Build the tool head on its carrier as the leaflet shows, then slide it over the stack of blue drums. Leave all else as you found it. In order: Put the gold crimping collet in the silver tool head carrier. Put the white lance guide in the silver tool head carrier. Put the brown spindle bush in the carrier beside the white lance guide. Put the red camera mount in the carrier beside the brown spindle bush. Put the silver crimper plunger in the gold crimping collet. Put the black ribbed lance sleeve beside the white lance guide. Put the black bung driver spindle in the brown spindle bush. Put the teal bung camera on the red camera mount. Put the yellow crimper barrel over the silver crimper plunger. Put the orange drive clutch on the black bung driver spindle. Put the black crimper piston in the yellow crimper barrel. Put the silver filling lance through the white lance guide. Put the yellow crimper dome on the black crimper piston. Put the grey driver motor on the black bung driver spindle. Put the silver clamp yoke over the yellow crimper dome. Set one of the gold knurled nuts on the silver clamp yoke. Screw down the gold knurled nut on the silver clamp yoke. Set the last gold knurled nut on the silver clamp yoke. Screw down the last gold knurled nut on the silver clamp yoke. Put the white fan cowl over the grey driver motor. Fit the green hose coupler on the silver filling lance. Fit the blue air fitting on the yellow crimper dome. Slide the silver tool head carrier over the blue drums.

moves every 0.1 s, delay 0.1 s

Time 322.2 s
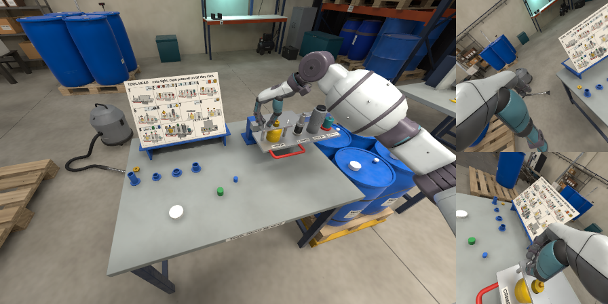C544 R538597395500600500414500550008t521543653i534573654m509569655e633581306 L337554316500600500525500403119t521514652i530370654m506370654e333554192 E486544

Rt500505500i500496500m500496500
Rt500505500i500495500
Rt500499500i500495500
Rt500501500i500497500
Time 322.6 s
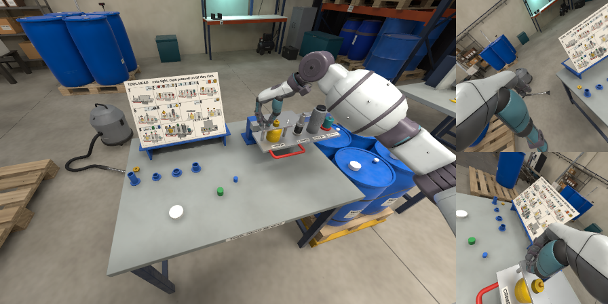C544 R538597395500600500414500550000t521547654i534568655m509564655e633581306 L337554316500600500525500403119t521514652i530370654m506370654e333554192 E486544

Rt501510497i499497499m499495498
Rt502520493i498494496m499491495
Rt502515495i499496498m499494497
Rt502517494i499495497m499495497
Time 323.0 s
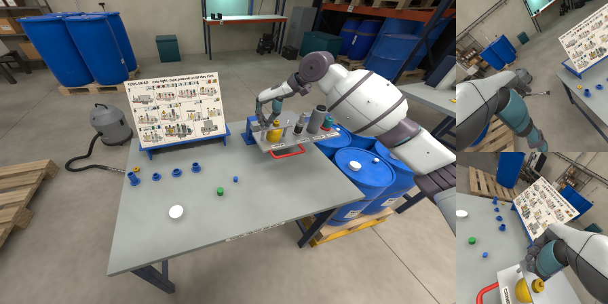C544 R538597395500600500414500550000t521549653i533566654m509560653e633581306 L337554316500600500525500403119t521514652i530370654m506370654e333554192 E486544

Rt502512496i499498499m500499499
Rt501498499i500508500m501511501
Rt500484500i501517501m501519501
Rt500481501i501515501m501523502
Rt500482501i500513501m500517501
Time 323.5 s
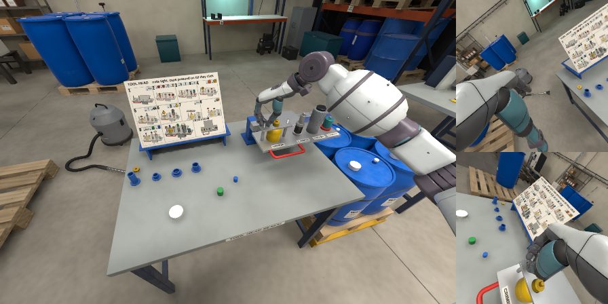C544 R538597395500600500414500550007t522545652i534574654m509570653e633581306 L337554316500600500525500403119t521514652i530370654m506370654e333554192 E486544

Rt500491500
Rt500497500
hold
hold
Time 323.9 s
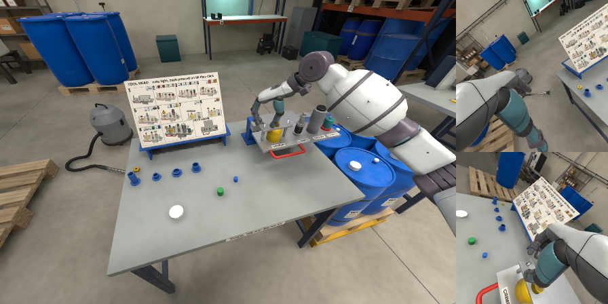C544 R538597395500600500414500550038t522528653i534587655m509587654e632581306 L337554316500600500525500403119t521514652i530370654m506370654e333554192 E486544

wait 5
R500499500
hold
R499499500500513500500e497511497
R499500500500532500500e486535493
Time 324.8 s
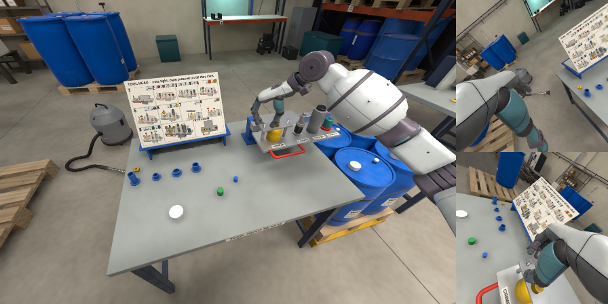C544 R538597395500600500415500552038t522528653i534587655m509587654e633581306 L337554316500600500525500403119t521514652i530370654m506370654e333554192 E486544

R500501499500545500500e479542494
R500501499500549499500
R500499500501541499500
R499499500501522499500
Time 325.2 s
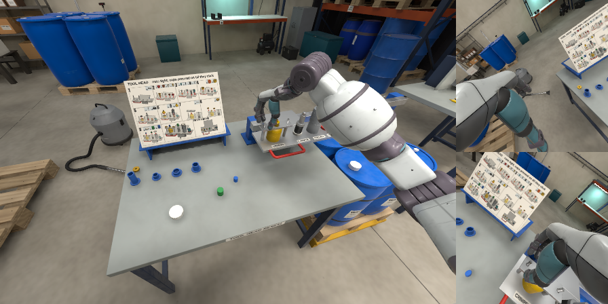C544 R538596395499600500468500595038t522528653i534587655m509587654e625594305 L337553316500600500525500403119t521514652i530370654m506370654e333554192 E486544

R499500500
hold
hold
hold
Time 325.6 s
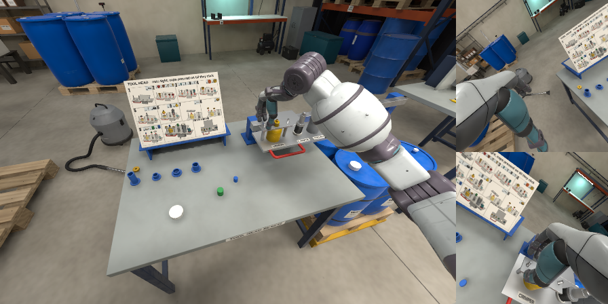C544 R538596395500600500473500596038t522528653i534587655m509587654e624595305 L337553316500600500525500403119t521514652i530370654m506370654e333554192 E486544

hold
hold
R500500500500496500500
R500500500500480500500
R501500500500462500500
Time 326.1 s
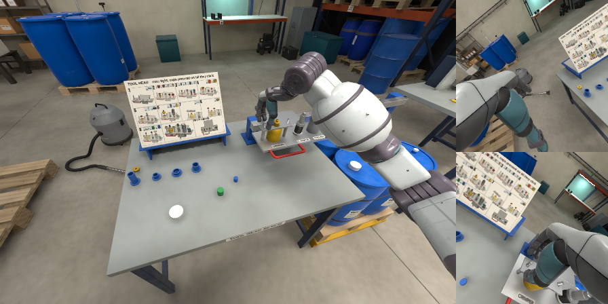C544 R538596395500600500467500595038t522528653i534587655m509587654e625594305 L337553316500600500525500403119t521514652i530370654m506370654e333554192 E486544

R501500500500453501500
R501499501500452501500
R500499501500467501500
R500500501500486501500
